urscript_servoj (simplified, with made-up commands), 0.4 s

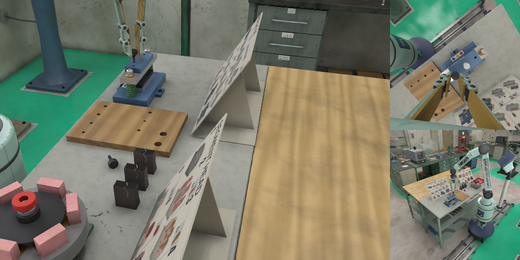R joints 50 10 124 0 46 -96, 371 -401 1041, 0 0 -100, 72 -69 0, 25. Torso joints 14. Base. Camera -727 -860 1515, 81 18 -56, 24 -97 2
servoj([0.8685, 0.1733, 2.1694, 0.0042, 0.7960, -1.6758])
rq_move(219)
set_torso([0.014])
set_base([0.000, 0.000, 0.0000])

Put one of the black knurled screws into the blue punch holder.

servoj([0.8627, 0.1752, 2.1723, -0.0081, 0.7905, -1.6526])
rq_move(234)
set_base([0.000, 0.000, -0.0001])
